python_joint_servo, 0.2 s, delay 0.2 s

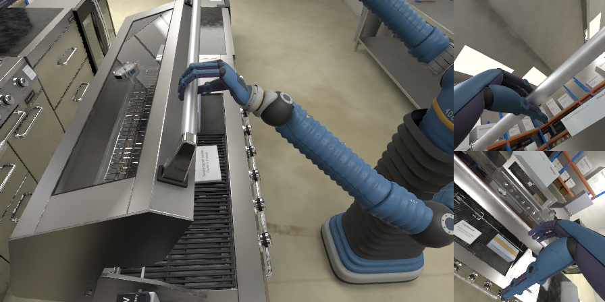R joints 123 30 -74 53 78 -98 22, 837 -311 1642, 0 0 -100, 100 0 0, 116, tips 15 -27 139, 23 111 142, 6 111 142, -11 112 137. L joints 82 30 -55 71 -29 -31 84, 1090 250 1484, 99 1 -17, -17 0 -99, 14, tips 16 -12 147, 24 -41 139, 6 -41 138, -10 -44 138. Torso joints 435. Camera 1025 826 1847, -5 -70 -71, -100 5 2
right.servo_j([2.144, 0.517, -1.290, 0.931, 1.367, -1.718, 0.389])
right.gripper.move(0.116)
right.move_thumb(0.015, -0.027, 0.139)
right.move_index(0.023, 0.111, 0.142)
right.move_middle(0.006, 0.111, 0.142)
right.move_ring(-0.011, 0.112, 0.137)
left.servo_j([1.432, 0.519, -0.954, 1.236, -0.504, -0.540, 1.468])
left.gripper.move(0.014)
left.move_thumb(0.016, -0.012, 0.147)
left.move_index(0.024, -0.041, 0.139)
left.move_middle(0.006, -0.041, 0.138)
left.move_ring(-0.010, -0.044, 0.138)
torso.move(0.435)

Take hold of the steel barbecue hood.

right.servo_j([2.151, 0.522, -1.301, 0.939, 1.378, -1.716, 0.394])
left.servo_j([1.580, 0.360, -0.972, 0.853, -0.479, -0.362, 1.460])
left.gripper.move(0.000)
left.move_thumb(0.015, -0.029, 0.147)
left.move_index(0.019, -0.029, 0.133)
left.move_middle(0.006, -0.039, 0.137)
